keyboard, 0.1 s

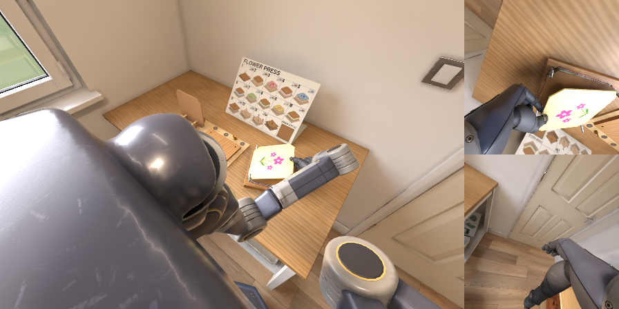R 464 453 -88, 0 100 0, 85 0 53, 96, tips 15 -12 123, 21 106 124, 4 106 125, -13 107 122, -28 104 102. L 233 588 460, -48 39 79, -49 -86 12, 0, tips 14 -40 124, 16 -53 125, 7 -45 63, -11 -42 56, -22 -42 51. Base. Head 58 50. Camera 1507, 0 77 64, 100 0 0

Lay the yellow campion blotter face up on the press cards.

L> d3 f8
